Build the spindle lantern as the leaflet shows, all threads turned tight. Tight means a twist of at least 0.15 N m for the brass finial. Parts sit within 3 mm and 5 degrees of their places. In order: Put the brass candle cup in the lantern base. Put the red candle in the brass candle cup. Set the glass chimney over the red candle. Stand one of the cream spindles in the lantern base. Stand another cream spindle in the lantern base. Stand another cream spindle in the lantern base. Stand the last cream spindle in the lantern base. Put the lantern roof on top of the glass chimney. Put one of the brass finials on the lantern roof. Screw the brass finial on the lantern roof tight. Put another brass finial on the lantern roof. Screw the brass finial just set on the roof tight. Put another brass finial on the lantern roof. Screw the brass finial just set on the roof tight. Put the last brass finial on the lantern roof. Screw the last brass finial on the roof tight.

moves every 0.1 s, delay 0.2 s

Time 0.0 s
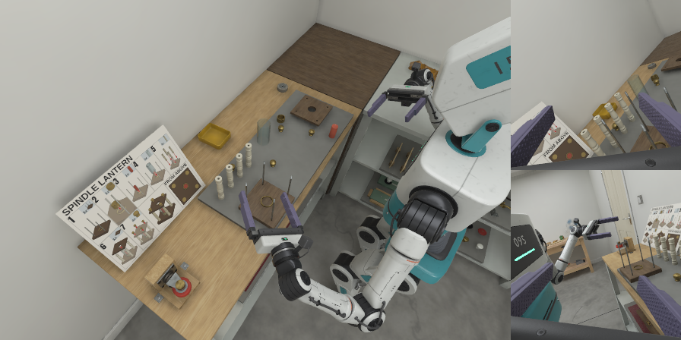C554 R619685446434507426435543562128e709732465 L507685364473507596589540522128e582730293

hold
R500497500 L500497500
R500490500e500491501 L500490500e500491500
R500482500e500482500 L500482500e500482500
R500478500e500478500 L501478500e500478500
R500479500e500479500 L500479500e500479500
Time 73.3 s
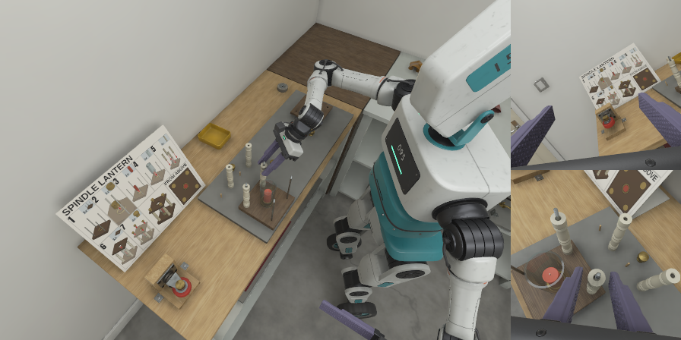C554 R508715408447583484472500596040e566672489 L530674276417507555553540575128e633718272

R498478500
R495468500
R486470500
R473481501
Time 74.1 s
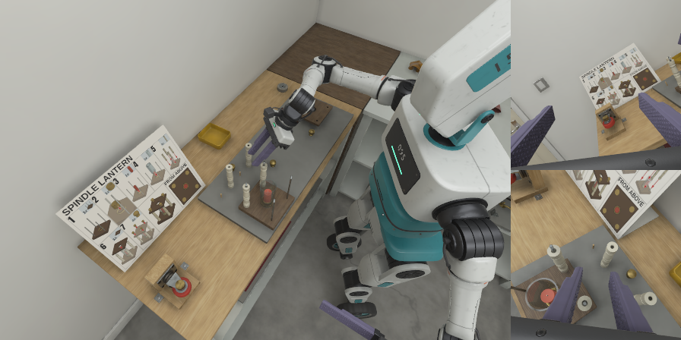C554 R494702408448584484472501596040e560666483 L530674276417507555553540575128e633718272

R469513502500500502500
R482512501
R492509500
hold
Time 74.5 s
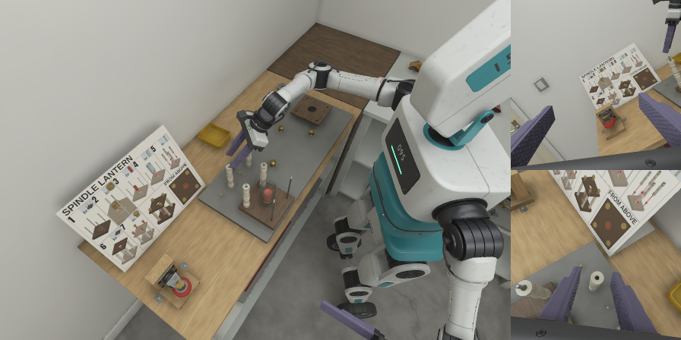C554 R477707409447584484472500596046e557668478 L530674276417507555553540575128e633718272

hold
hold
R500506500
R500513500
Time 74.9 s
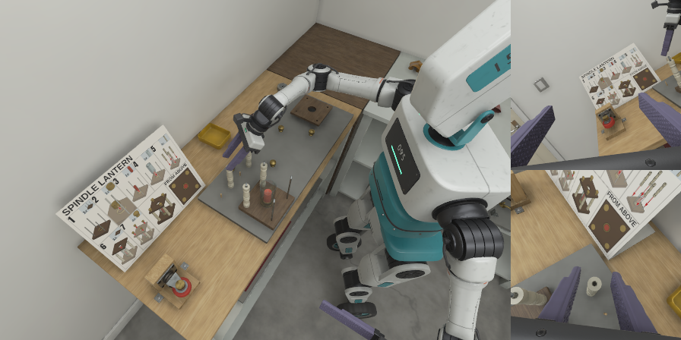C554 R476709409447583484472500596046e557669478 L530674276417507555553540575128e633718272

R500520500
R500523501
R500520501
R500515500e502502503
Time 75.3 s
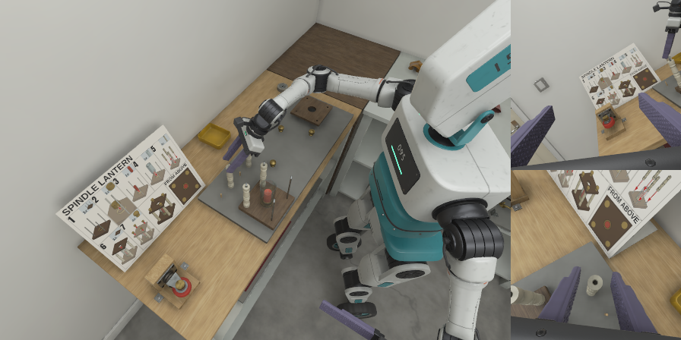C554 R476715409447583484472500596046e558672478 L530674276417507555553540575128e633718272

R500508500e501500502
hold
hold
hold
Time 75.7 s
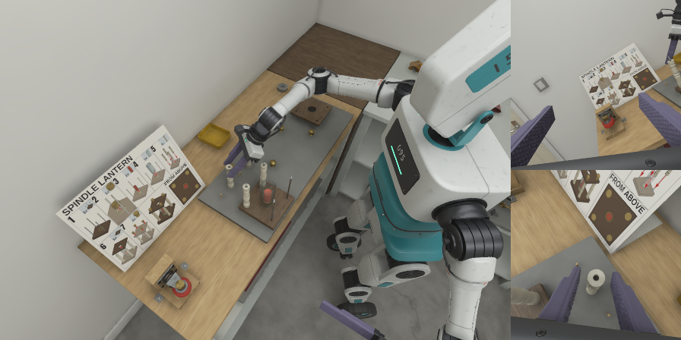C554 R476721409446583484472500596046e559673479 L530674276417507555553540575128e633718271

R500500499500500500462
hold
R500500500
hold
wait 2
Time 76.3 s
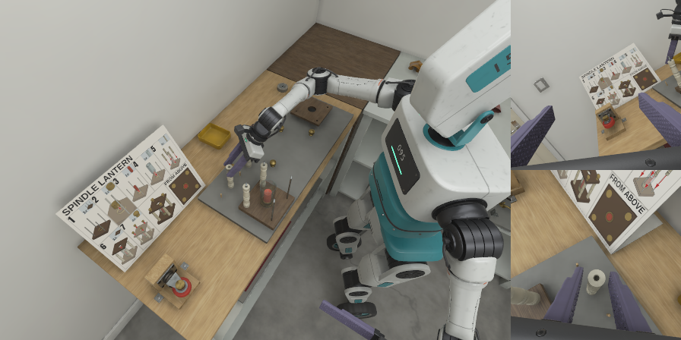C554 R476721409446583484472500596023e558673479 L530674276417507555553540575128e633718271

R500498500
R500490500
R500480499
R503467497500499500500
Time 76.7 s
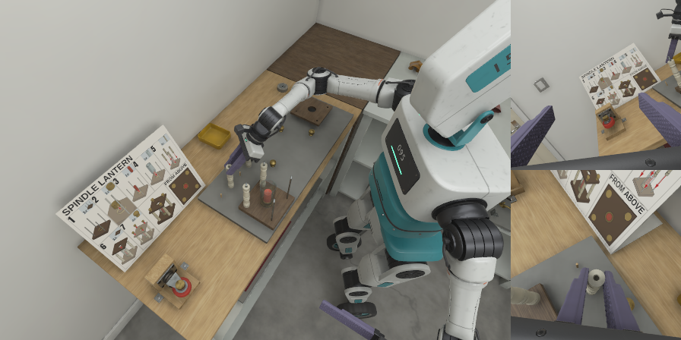C554 R476719409446583484472500596022e558672479 L530674276417507555553540575128e633718271

R507456493500497500500
R514452487500495500500
R519454480500494500500
R523457476500493500500
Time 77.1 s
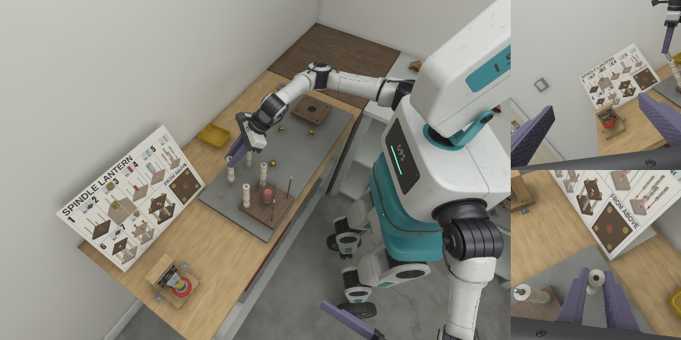C554 R479701406447583482468500595022e557665478 L530674276417507555553540575128e633718271

R525460475500492499500
R529466472500492499500
R532471468500492500500
R535476465500492500500
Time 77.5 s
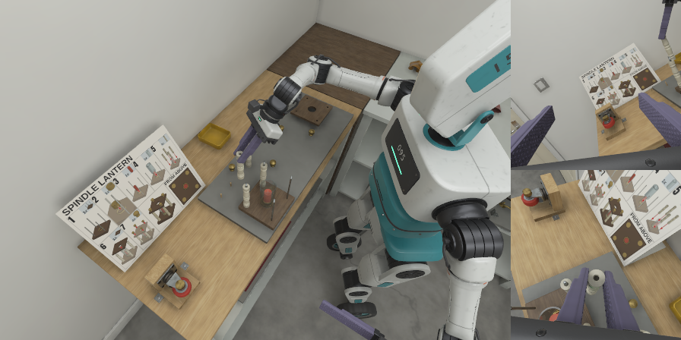C554 R491684394450583476457501590022e554657474 L530674276417507555553540575128e633718271

R536478464500492500500
R536479464500492500500
R534481466500493500500
R528491472500494499500
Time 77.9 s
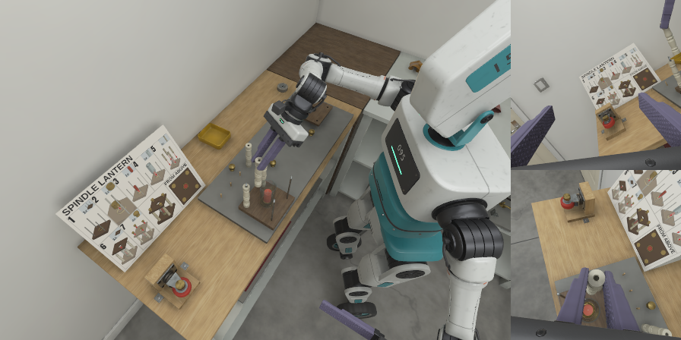C554 R506673379452583470447500585022e551650465 L530674276417507555553540575128e633718271

R520503480500495499500
R511512490
R504514497
R500509500
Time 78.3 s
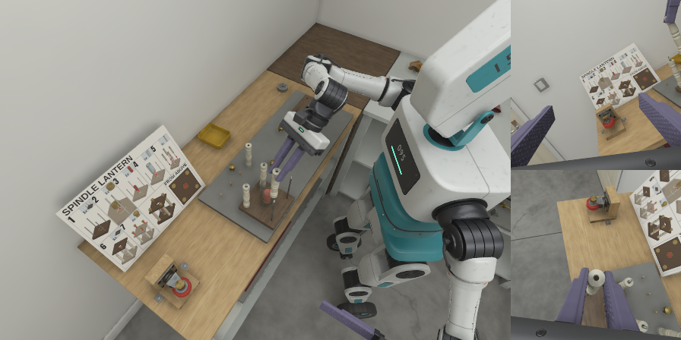C554 R515673369455583467441500581022e549649460 L530674276417507555553540575128e633718271

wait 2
R500500500
hold
R500502500
R500504499
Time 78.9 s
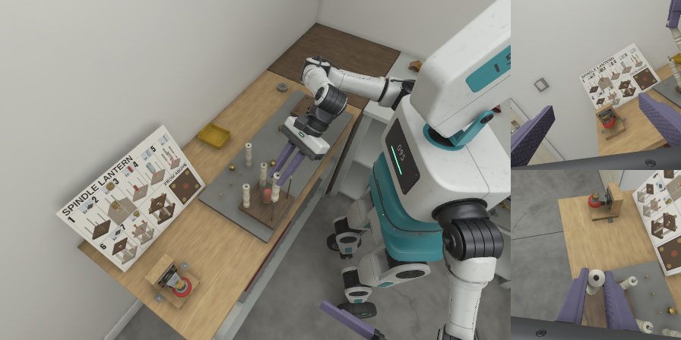C554 R516676369455583467441500581022e549650460 L530674276417507555553540575128e633718271

R500506500
R500508500
R500509500
R500509500
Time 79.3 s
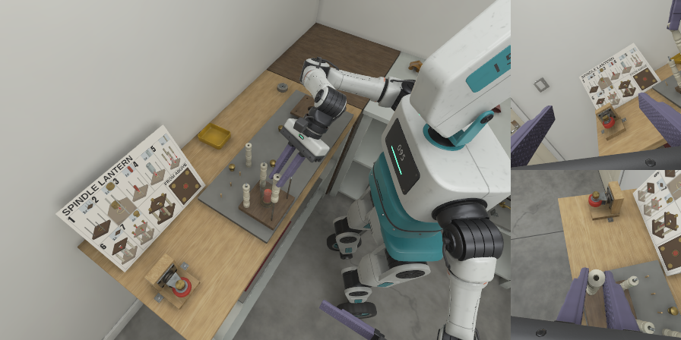C554 R516678369455583467441500581022e549652460 L530674276417507555553540575128e633718271

R500508500
R500506500
R500503500
R500501500
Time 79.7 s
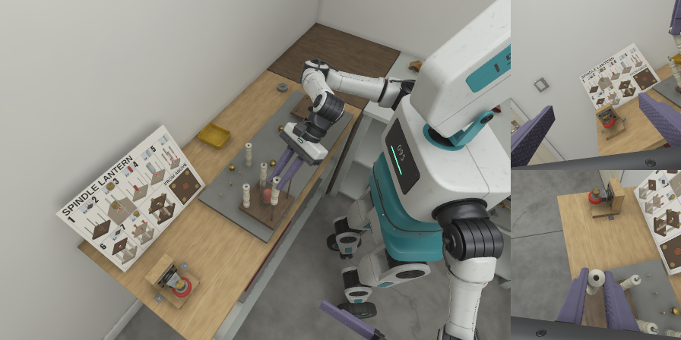C554 R515682369455583467441500581022e549654461 L530674276417507555553540575128e633718271

hold
hold
R500511500
R500523500
R499534500
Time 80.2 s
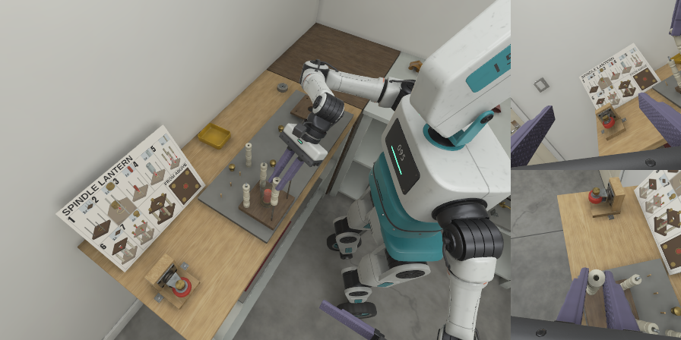C554 R516684369455583467441500581022e549655461 L530674276417507555553540575128e633718271

R500541500
R500544500
R500543500
R500537500
